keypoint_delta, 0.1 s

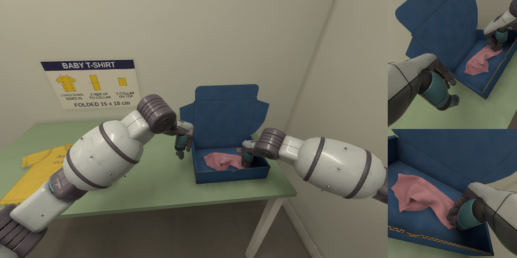R 240 576 542, 0 100 0, 7 0 100, 0, tips 18 55 153, 30 62 155, 5 63 155. L -39 450 493, -1 100 -1, -38 -1 -93, 28, tips 21 -34 153, 30 -82 155, 6 -82 154. Base. Head -5 35. Camera 1380, 0 57 82, 100 0 0

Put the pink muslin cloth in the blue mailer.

R506502500502500500499500500t506529487i498478490m502490495 L500500500499500496502500505t500500500i500500500m500500500
